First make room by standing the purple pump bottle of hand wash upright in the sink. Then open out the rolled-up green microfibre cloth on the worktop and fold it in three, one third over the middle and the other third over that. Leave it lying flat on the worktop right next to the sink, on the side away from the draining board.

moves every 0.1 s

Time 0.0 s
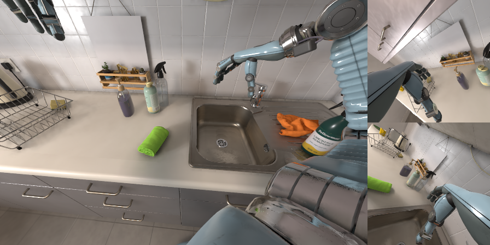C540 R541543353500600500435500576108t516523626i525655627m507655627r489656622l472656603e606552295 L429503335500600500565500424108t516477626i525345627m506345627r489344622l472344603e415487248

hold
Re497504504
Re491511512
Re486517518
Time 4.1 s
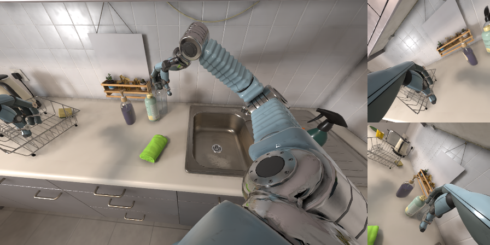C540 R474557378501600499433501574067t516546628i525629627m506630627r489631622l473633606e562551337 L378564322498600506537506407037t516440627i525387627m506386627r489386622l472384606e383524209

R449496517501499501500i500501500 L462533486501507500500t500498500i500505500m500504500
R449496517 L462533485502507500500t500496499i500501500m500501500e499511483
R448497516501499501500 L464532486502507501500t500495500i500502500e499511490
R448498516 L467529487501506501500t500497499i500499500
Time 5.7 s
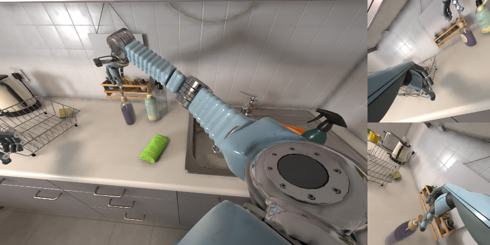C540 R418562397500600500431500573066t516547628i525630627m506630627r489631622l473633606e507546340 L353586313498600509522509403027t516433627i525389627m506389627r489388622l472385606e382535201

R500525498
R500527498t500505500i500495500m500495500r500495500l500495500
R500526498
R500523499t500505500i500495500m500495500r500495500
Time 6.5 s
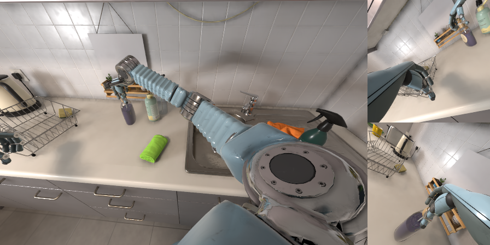C540 R418580396500600500431500572053t516554628i525624627m506624627r489626622l472628606e510556338 L353586313498600509522509403027t516433627i525389627m506389627r489388622l472385606e382535201

Rt499500500i500501500m501500500
Rm500501500
Rt500499500i500501500m500501500
hold
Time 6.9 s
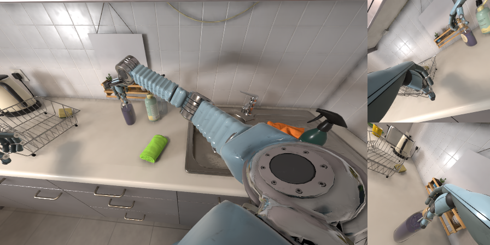C540 R418580396500600500431500572054t516554628i525624627m507624627r489626622l472628606e510556338 L353586313498600509522509403027t516433627i525389627m506389627r489388622l472385606e382535201

hold
hold
hold
R501500500
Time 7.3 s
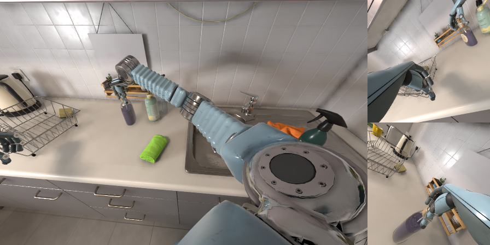C540 R418580396500600500431500572054t516553628i525624627m507624627r489626622l472628606e510556339 L353586313498600509522509403027t516433627i525389627m506389627r489388622l472385606e382535201

hold
R501500500
Ri500499500m500499500r500499500l500499500
Ri500495500m500495500r500495500l500495500
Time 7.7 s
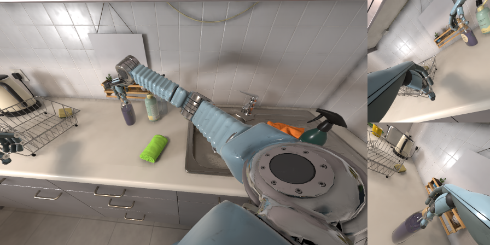C540 R418580396500600500431500572054t516553628i525624627m507624627r489625622l472628606e510556339 L353586313498600509522509403027t516433627i525389627m506389627r489388622l472385606e382535201

hold
Ri500495500m500495500r500495500l500495500
Ri500495500m500495500r500495500l500495500
Ri500495500m500495500r500495500l500495500
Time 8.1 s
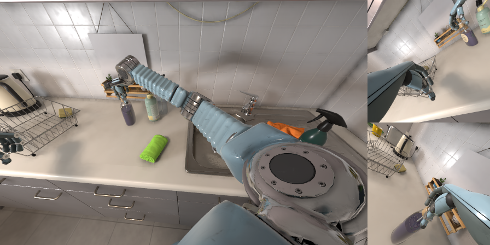C540 R418580396500600500431500572048t516553628i525618627m506618627r489619622l472621606e510556339 L353586313498600509522509403027t516433627i525389627m506389627r489388622l472385606e382535201

Ri500495500m500495500r500495500l500495500
Ri500495500m500495500r500495500l500495500
Ri500495500m500495500r500495500l500495500
Ri500495500m500495500r500495500l500495500
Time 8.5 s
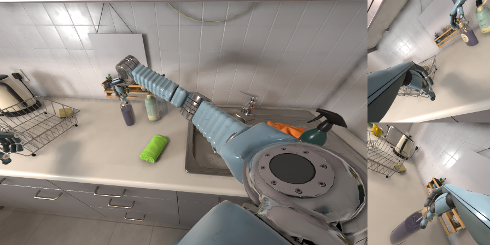C540 R418580396500600500431500572042t516553628i525611627m506612627r489613622l472615606e510556339 L353586313498600509522509403027t516433627i525389627m506389627r489388622l472385606e382535201

Ri500495500m500495500r500495500l500495500
Ri500495500m500495500r500495500l500495500
Ri500495500m500495500r500495500l500495500
Ri500495500m500500499r500495500l500495500
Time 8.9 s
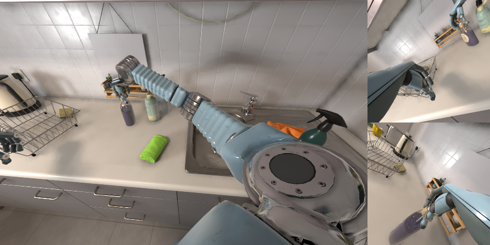C540 R418580396500600500431500572037t516553628i525605627m506607628r489607622l472608606e510556339 L353586313498600509522509403027t516433627i525389627m506389627r489388622l472385606e382535201

Ri500495500m500501500r500495500l500495500
Ri500495500r500495500l500495500
Rt500502500i500499500m500499500l500497500
Rt500507500i499497499m500497499
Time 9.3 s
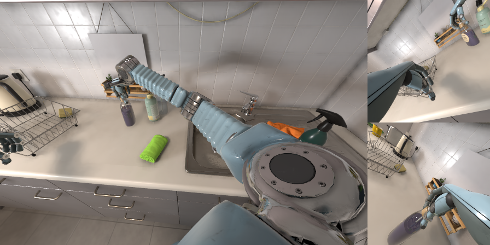C540 R418580396500600500431500572035t516553628i525601628m506608627r489601623l472603606e510556339 L353586313498600509522509403027t516433627i525389627m506389627r489388622l472385606e382535201

Rt500512500i499495498m500495499
Rt500512500i499493498
Rt501511498i499492497m500496499
R500495501t501506498i499493498m500499500
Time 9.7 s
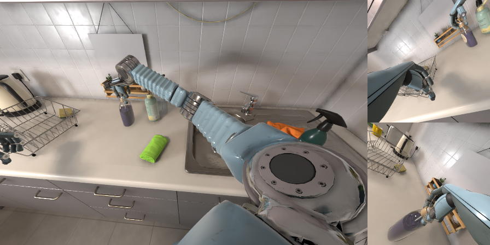C540 R418580396500600500431500572025t516560629i525601627m507603626r489600623l472602606e510556339 L353586313498600509522509403027t516433627i525389627m506389627r489388622l472385606e382535201

R500486500t501513497i499485498m500490500r500490500l500490500
R501472499
R502461497t501515497i498485497m500490499
R508459491t502518496
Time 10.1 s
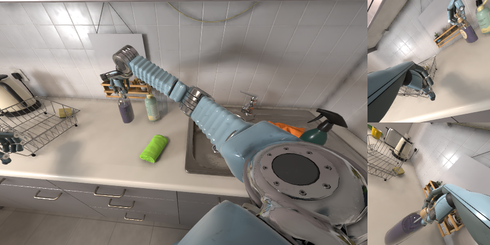C540 R419570396500600500431500572022t515559629i527597629m507599627r489591622l472593606e509551339 L353586313498600509522509403027t516433627i525389627m506389627r489388622l472385606e382535201

R517466482t502519496i496487495
R527478473e529499507
R535490467t503518496
R540498468
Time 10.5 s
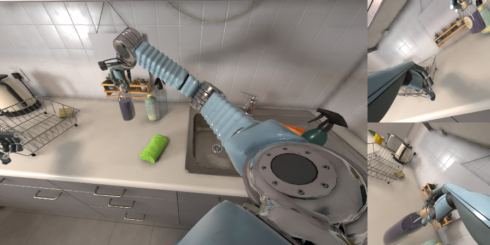C540 R430560385499600501431499573021t515560629i526598629m507599627r489590622l472593606e521550342 L353586313498600509522509403027t516433627i525389627m506389627r489388622l472385606e382535201

R544499473
R547499481499501500500
R550500489500502500500
R552500495500503499500
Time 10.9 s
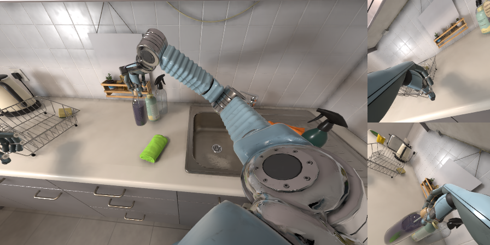C540 R450560376499600502433498574021t515561629i526598629m507598626r489590622l472593606e541554342 L353586313498600509522509403027t516433627i525389627m506389627r489388622l472385606e382535201

R552500500499503499500i497485494m499496500
R552500505499503500500
R552501507500503500500
R552501508500504500500
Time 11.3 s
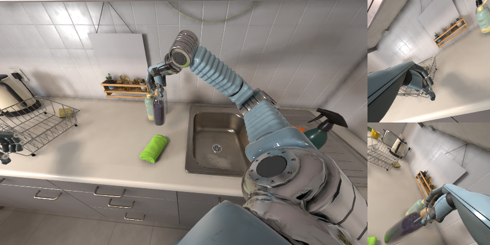C540 R472560378498600503436497577020t515561629i526598629m506598626r489590622l472593606e562554336 L353586312498600509522509403027t516433627i525389627m506389627r489388622l472385606e382535200

R551500508500504500500
R551500508500503500500
R551500508500503500500
R551500508500504500500
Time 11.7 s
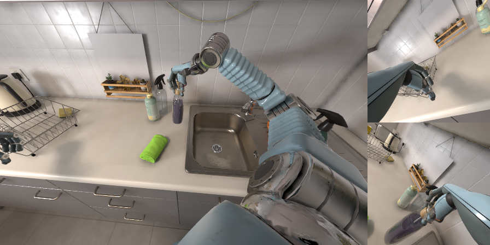C540 R495561382497600503440496580020t515561629i526598629m506598626r489590622l472593606e580554326 L353586313498600509522509403027t516433627i525389627m506389627r489388622l472385606e382535201

R550501508500504500500t504518496i496484494
R550501508501504500500
R551500508501504500500
R551503508500504499500
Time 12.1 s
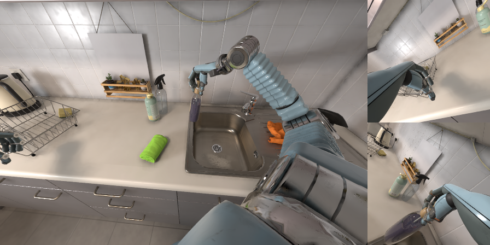C540 R514561385496600505444494583020t516560629i526598629m506597626r489590622l472593606e590561315 L353586313498600509522509403027t516433627i525389627m506389627r489388622l472385606e382535200

R550507508500504499500
R543515507500503500500
R532526505500502500500
R519536503
